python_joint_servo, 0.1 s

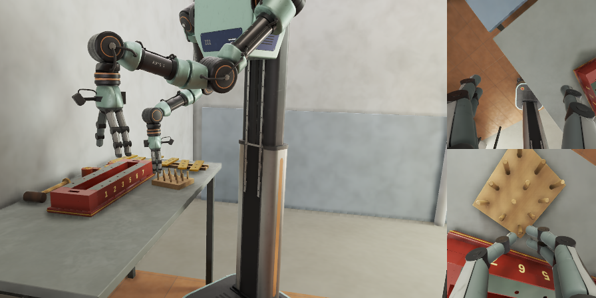R joints -34 23 104 26 -70 -61, 211 -322 831, -2 9 -100, 43 90 8, 14, tips 0 -16 145, 12 15 146, -12 15 146. L joints 38 -10 67 -8 -105 94, 600 154 1055, 0 0 -100, 0 -100 0, 126, tips 0 75 145, 12 -74 147, -12 -74 147. Torso joints 916. Base. Camera 923 969 1222, -63 -75 -20, -77 64 2
right.servo_j([-0.594, 0.395, 1.815, 0.448, -1.213, -1.065])
right.gripper.move(0.014)
right.move_thumb(0.000, -0.016, 0.145)
right.move_index(0.012, 0.015, 0.146)
right.move_middle(-0.012, 0.015, 0.146)
left.servo_j([0.663, -0.177, 1.170, -0.145, -1.839, 1.643])
left.gripper.move(0.126)
left.move_thumb(0.000, 0.075, 0.145)
left.move_index(0.012, -0.074, 0.147)
left.move_middle(-0.012, -0.074, 0.147)
torso.move(0.916)
base.move(0.000, 0.000, 0.000)

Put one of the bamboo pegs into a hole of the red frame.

right.servo_j([-0.579, 0.379, 1.777, 0.440, -1.195, -1.086])
